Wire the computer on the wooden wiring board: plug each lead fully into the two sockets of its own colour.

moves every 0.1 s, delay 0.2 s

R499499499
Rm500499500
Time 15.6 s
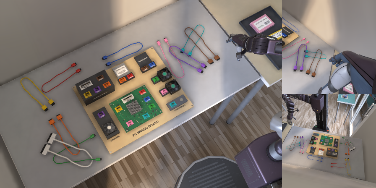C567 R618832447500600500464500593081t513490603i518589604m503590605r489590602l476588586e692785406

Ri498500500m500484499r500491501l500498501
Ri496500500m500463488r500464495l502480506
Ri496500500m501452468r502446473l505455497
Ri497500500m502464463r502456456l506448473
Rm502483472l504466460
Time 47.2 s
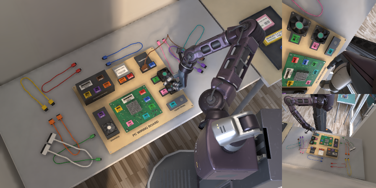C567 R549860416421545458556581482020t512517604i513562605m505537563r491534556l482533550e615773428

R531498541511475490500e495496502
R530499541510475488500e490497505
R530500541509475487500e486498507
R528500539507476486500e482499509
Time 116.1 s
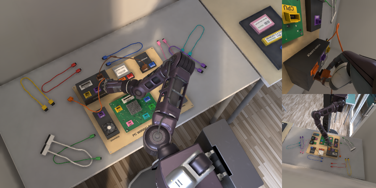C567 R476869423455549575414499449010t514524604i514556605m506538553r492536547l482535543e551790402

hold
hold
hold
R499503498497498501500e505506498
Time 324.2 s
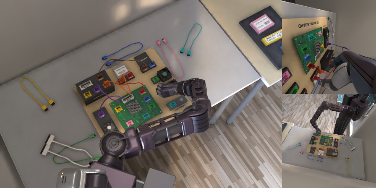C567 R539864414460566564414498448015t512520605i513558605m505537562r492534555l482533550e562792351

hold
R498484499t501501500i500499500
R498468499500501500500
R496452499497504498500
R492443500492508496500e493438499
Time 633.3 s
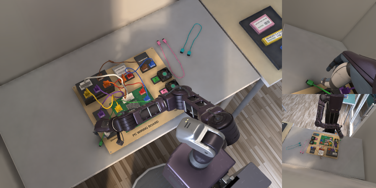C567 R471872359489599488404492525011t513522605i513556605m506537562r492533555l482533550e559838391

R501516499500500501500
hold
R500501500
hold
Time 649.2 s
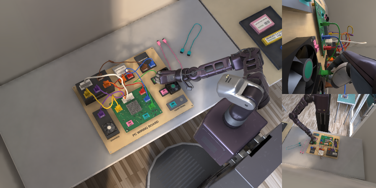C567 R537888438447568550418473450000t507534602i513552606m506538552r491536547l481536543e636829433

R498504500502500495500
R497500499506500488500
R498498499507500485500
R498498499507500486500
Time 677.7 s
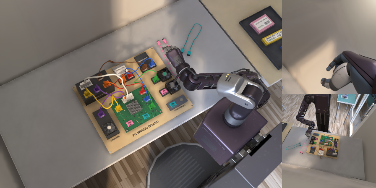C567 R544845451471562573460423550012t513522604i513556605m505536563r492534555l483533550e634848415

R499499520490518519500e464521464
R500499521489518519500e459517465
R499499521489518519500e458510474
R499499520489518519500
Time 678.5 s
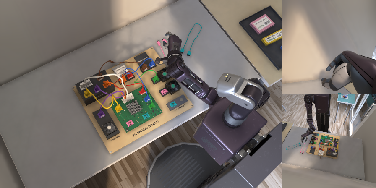C567 R544845469471569566533442575012t513522604i513556605m505536563r492534555l483533550e605860393

R500501519489520516500e464487508
R500505519489521516500e459485501
R499511517489521515500e456482496
R499523515488521513500e461481497
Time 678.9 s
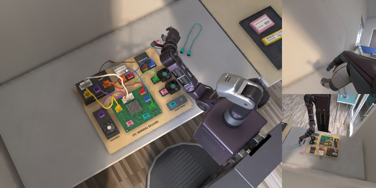C567 R544846478472573563565466568012t513522604i513556605m505536563r492534555l483533550e590856395

R499534513488521512500e470481502
R499546510490518510500e484487507
R500552506492514508500e498494512
R501553503495510505500e509500515
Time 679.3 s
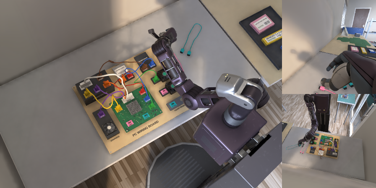C567 R544860485476578557588493546012t513522604i513556605m505536563r492534555l483533550e573847396

R501548501497506502500e513502516
R500539500e513502514
R500529499499500501500e510501510
R500515498e506500505
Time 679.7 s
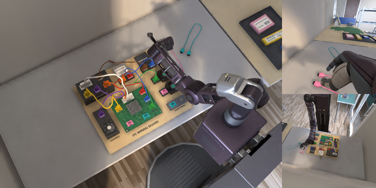C567 R544879486478580555593499537012t513522604i513556605m505536563r492534555l483533550e576847400

Re503500502
R500499499500500500500
R500499499
hold
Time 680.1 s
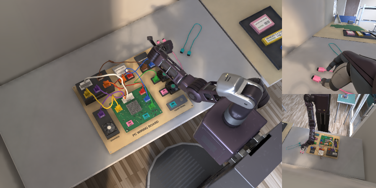C567 R544885486478580555593500538012t513522604i513556605m505536563r492534555l483533550e579847403

R499500500
R497503505
R495507510501499500500e500492516
R494514513e499487522
R495519514501498499500
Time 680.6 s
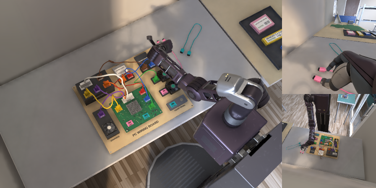C567 R543886487478580555593500538012t513522604i513556605m505536563r492534555l483533550e578846404

R497517509
R498513502
R500507498
hold
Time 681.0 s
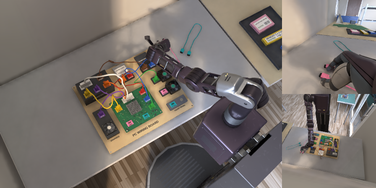C567 R542894492477580556592499539012t513522604i513556605m505536563r492534555l483533550e575839413

hold
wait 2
R500500499t499500501
hold
hold
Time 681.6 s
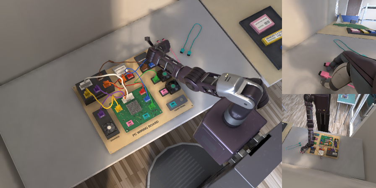C567 R542894492477580556592499539012t513522604i513556605m505536563r492534555l483533550e575839413

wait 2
Rt499506500i499496500
Ri500496500
Rt499507499i500496500
Rt499507499i501495500
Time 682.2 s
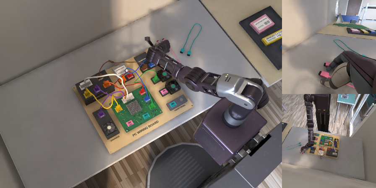C567 R542894492477580556592499540009t513524605i513555605m505536563r492534555l483533550e575839413

Rt499507499
Rt499501500i500499500
Rt500509497i501492497m500500499r500500499l500500499
Rt500516494i502485494m500500497r500500497l500500498
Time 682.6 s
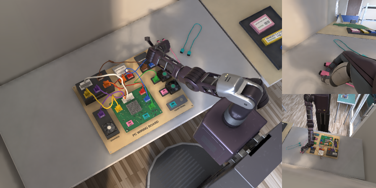C567 R542894492477580556592499540003t514528605i513552606m505536563r492534555l483533550e575839413

Rt501521491i503480492
Rm500500497l500500498
R500498499t500518493i503483493m500500497r500500498l500500498
R500495499t499511496i502489496r500500498
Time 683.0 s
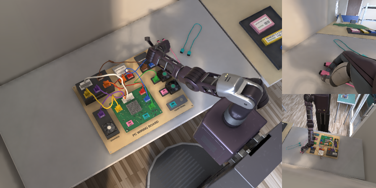C567 R542895492477580556592499539001t514530604i513551605m506536560r492534553l482533548e575839413

R500491499t500509497i502491497m500500497r500500498l501500498
R499486499r500500498
R500487499m500500497r500500498l500501498
R500493499r500500498l500500498
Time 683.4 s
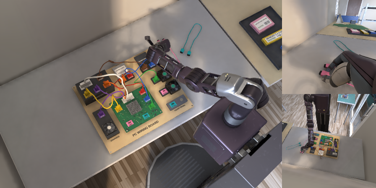C567 R542891492477580555592499539002t513529604i514551605m506537557r492534551l483533546e576841412

hold
Rm500501498r500501498l500501499
hold
R500492498501499499500
R502481496502497497500e512510496
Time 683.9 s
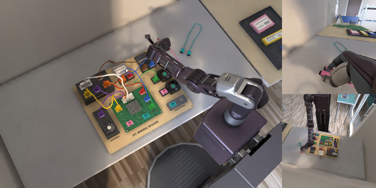C567 R542890492477580555592499539002t513529604i514551605m506537553r492535548l482534544e577841411

R505475494504493494500e519516492
R507475491507487489500t502510497i501489497r500501499l500500499e520520486
R508478489508484485500t502513496i501487496e521521481
R509481488509483484500t502515495i502485495e521520479
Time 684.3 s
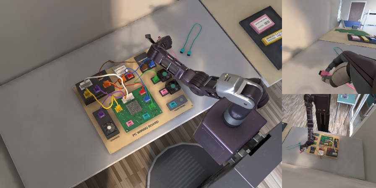C567 R543882491478579557588492546002t513529604i514551605m506538553r492535548l482535543e581845410

R509485487509483484500t502517494i503483493e523519480
R509487486510483484500t502518493i504481492
R508489486510483484500t502520492i503480491
R508490486509483484500i500480491
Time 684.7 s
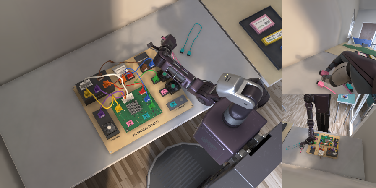C567 R547874485481576562567464565002t514530604i517551606m506538553r492536547l482535543e593855400

R508491485509483484500t505517493i495483492
R507492485509483484500t508514495i496485494
R506493484509483484500t510513496i496487495
R506494484509483484500t508508498i494492497r499501500
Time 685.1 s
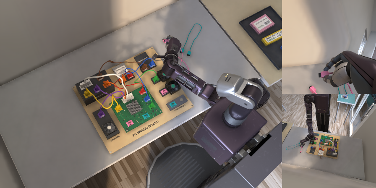C567 R550871481482572567543445571000t510531604i521549605m506538553r492536547l482535543e604858398

R506495484509483484500i498491496
R506496485509483485500i500492497
R505497485508483485500t499510496
R504497484508483484500e536491509
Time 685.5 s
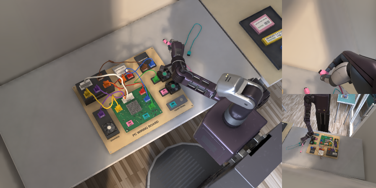C567 R554868474481567572507428569002t518529605i513551605m506538553r491536547l482535542e622859397

R503497483509483484500t498509497
R503498483509483484500t499510497i502490497
R503498483509483484500t499509497
R502499483509483485500i501491497
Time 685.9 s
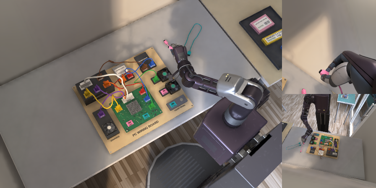C567 R555867467478562575473422557002t516529604i513551605m506538553r491536547l482535542e636855401

R502499483508483485500t499509497
R501500483508483484500
R501500482508483484500
R500500481509483484500t498509497
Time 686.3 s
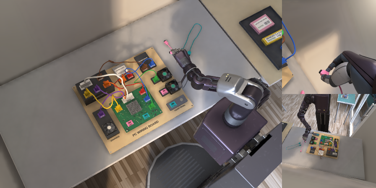C567 R556866461474559576448425540002t516529604i513551605m506538553r491536547l482535542e645850404

R499501480509483485500e517478517
R499501480509482484500e514478518
R498501480508483484500t500510497i502489496e512479516
R497501479508483484500t500509498i502490497
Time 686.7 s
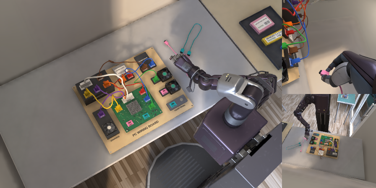C567 R556867452467555577422438511002t515529604i513551605m506538553r491536547l482535542e654840411

R496502478508483484500
R495503477509482484500
R494503475508482484500t500511496
R493504474508483484500t500513495i501487495
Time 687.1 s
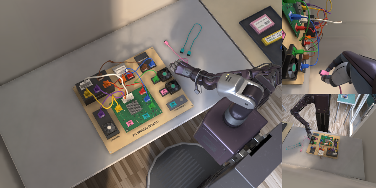C567 R555868443461554574411458484003t515529605i514551605m506538553r491536547l482535542e657833418

R492506472508483484500t500515495i502485495
R490509470509483485500t500512496i502487496
R488514469507486487500t500514495i502485495
R487522470505490491500t501516494i503483493
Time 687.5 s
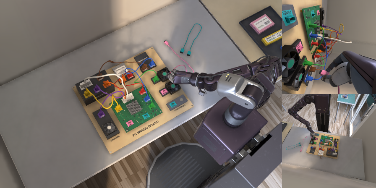C567 R552870433456555571410479461002t515530605i513551605m506538553r491536547l482535542e655829423

R488525476502494494500t501518493i504481492
R491524484t500516494i503483493
R495517492t499510497i499490496m500500499
R498509497500500500500t504509497
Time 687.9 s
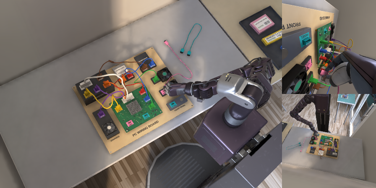C567 R547878422454556569415493448001t514530604i520550606m506538553r491536547l482535542e648833423

R499502499t507509497i499491497
Ri501491497
Rt502511497i501492498
hold
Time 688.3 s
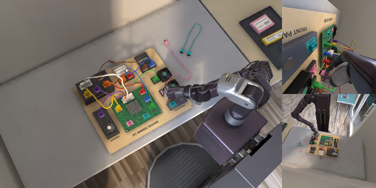C567 R547882421454556569415493448003t515529605i513550605m506538552r491536547l482535542e647837421

Rt498509497i501491497
R499500500502499497500
R498502499505497492500
R498504499506496488500
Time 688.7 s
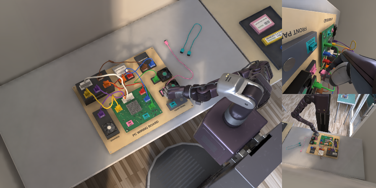C567 R546882421454556569415494448002t516529605i513551605m506538552r491536547l482535542e646836422

R498505499507495487500
R499503499506496490500
R500501499503498494500
hold
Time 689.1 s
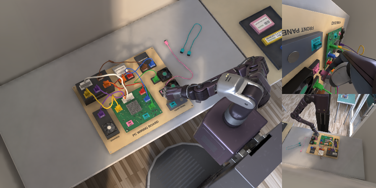C567 R546884421458556571418511443003t515529604i513551605m506538552r491536547l482535542e642835426

R499500499
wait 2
R500499498
R500500497
R500501498
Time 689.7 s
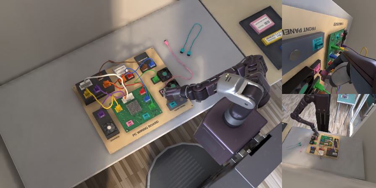C567 R546884420460557572419515443003t515529604i513551605m506538552r491536547l482535542e640834427

R500503499t498509497i502490497
R499506500
R499506499
hold
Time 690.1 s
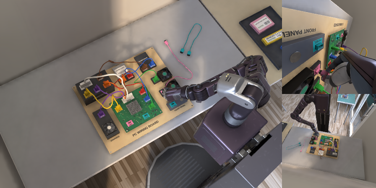C567 R547885420460557572419515443003t514529604i513551605m506538552r491536547l482535542e641835426

hold
hold
hold
R500501501498500503500e503498501
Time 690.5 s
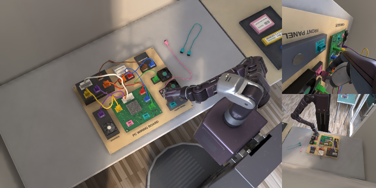C567 R546886420459557572419515443003t513529604i513551605m506538552r491536547l482535542e641835426

R500501502496500505500
R500501502496500506500t502510497i501489496
R500502502497500505500t503512496i502487495m500500501
R500502502498500503500t503514495i502485494
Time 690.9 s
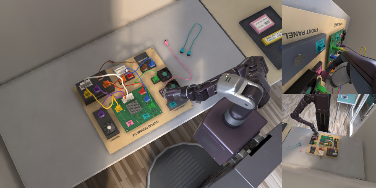C567 R546886420457557570419509442002t512529604i513551605m506538552r491536547l482535542e642835426

Rt501509498i501491497
Rt501511497i502489496
Rt501513496i502486495
Rt502517494i503483494
